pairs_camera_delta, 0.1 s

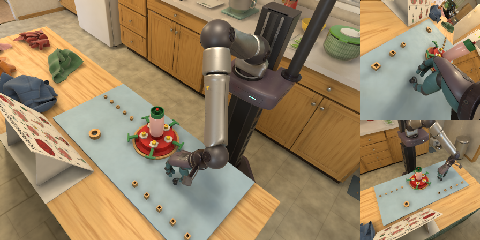R -13 206 897, -9 70 71, -81 -47 36, 27, tips 15 26 125, 24 68 125, 6 68 125, -10 40 66, -22 39 60. Base. Camera 843, 9 -70 -71

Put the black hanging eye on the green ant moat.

position x=-1 y=+2 z=+3 grip=-1 thumb thumb_x=+0 thumb_y=+1 thumb_z=-1 index index_x=+0 index_y=+0 index_z=+0 middle middle_x=+0 middle_y=+0 middle_z=+0 ring ring_x=+0 ring_y=+0 ring_z=+0 little little_x=+0 little_y=+0 little_z=+0
